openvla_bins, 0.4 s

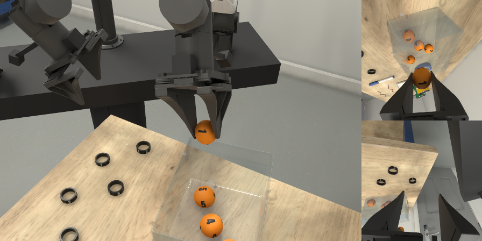R -191 -67 727, 58 63 52, 34 -76 55, 69. L 42 18 573, 3 100 3, 91 -2 -41, 35. Camera 564, 0 -74 -67

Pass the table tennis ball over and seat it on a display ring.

140 139 93 172 151 120 214 104 121 131 94 125 173 118
